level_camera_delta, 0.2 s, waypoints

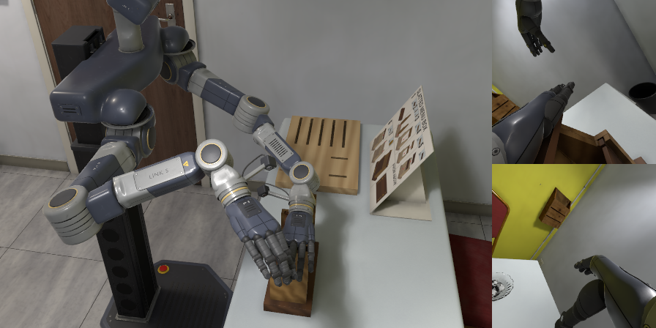R 30 708 662, 21 91 -36, 47 -42 -78, 96, tips 15 -12 123, 21 106 124, 4 106 125, -13 107 122, -28 104 102. L 73 904 830, -9 89 -46, 17 46 87, 30, tips 56 -104 75, 27 -143 97, 4 -153 102, -17 -142 101, -40 -123 85. Base. Camera 1084, -2 58 81, 100 3 0

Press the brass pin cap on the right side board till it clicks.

R500500500500500499500t500500500r500500500l500500500 L500496501501500501499t500500500i500500500m500500500r500497496l500500500 B500500500
